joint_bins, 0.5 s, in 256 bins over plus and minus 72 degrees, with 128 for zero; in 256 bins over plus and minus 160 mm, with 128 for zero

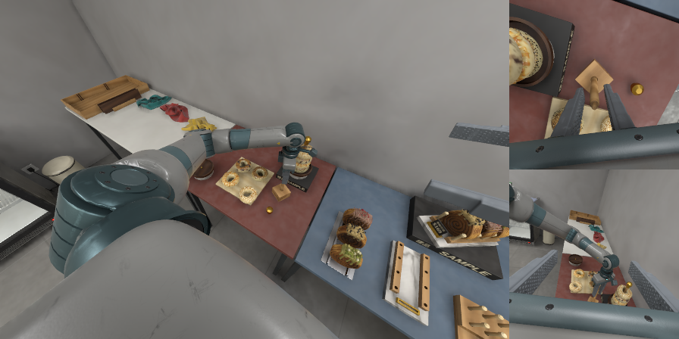R joints 54 41 -18 137 -75 66 -8, 431 -62 624, 8 96 -28, 99 -5 12, 128. L joints 49 40 -59 102 -120 96 -8, 578 251 150, 0 0 -100, -86 -52 0, 35. Torso joints 888. Base. Camera 115 49 808, 48 41 -77, 64 -77 0

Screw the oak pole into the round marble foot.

128 128 128 128 128 128 128 255 130 129 129 130 130 131 129 0 128 128 128 128
